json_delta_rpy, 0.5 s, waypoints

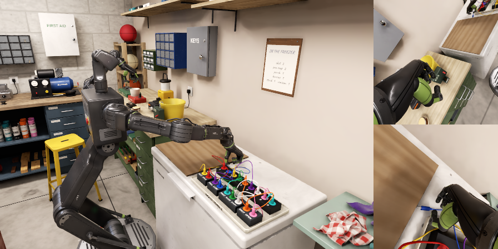R 592 -391 21, -14 -1 -99, 99 -3 -14, 11, tips 17 28 107, 18 65 108, 6 43 74, -10 40 66, -21 39 59. L 295 397 373, 0 2 -100, -87 49 1, 11, tips 18 -28 106, 17 -66 108, 6 -43 74, -10 -40 66, -21 -39 59. Base. Camera -190 -1291 686, 46 82 -34, 87 -49 0

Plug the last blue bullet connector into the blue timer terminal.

{"right": {"position": {"x": -3.6, "y": 0.9, "z": -0.2}, "rotation": {"roll": -1.0, "pitch": 0.3, "yaw": -0.5}, "grip": 0.12, "thumb": {"thumb_x": 0.1, "thumb_y": -0.4, "thumb_z": 0.1}, "index": {"index_x": -0.1, "index_y": 0.0, "index_z": -0.1}, "middle": {"middle_x": 0.0, "middle_y": 0.0, "middle_z": 0.1}, "ring": {"ring_x": 0.0, "ring_y": 0.1, "ring_z": 0.3}, "little": {"little_x": 0.2, "little_y": 0.0, "little_z": 0.0}}, "left": {"position": {"x": 1.0, "y": 0.1, "z": -0.3}, "thumb": {"thumb_x": -0.1, "thumb_y": -0.1, "thumb_z": 0.0}, "index": {"index_x": -0.1, "index_y": -0.1, "index_z": 0.0}, "middle": {"middle_x": -0.8, "middle_y": -0.1, "middle_z": 0.7}, "ring": {"ring_x": -0.1, "ring_y": 0.1, "ring_z": 0.0}, "little": {"little_x": -0.5, "little_y": -0.2, "little_z": -0.1}}, "base": {"forward": 0.2, "left": 0.0, "turn_left": 0.0}}
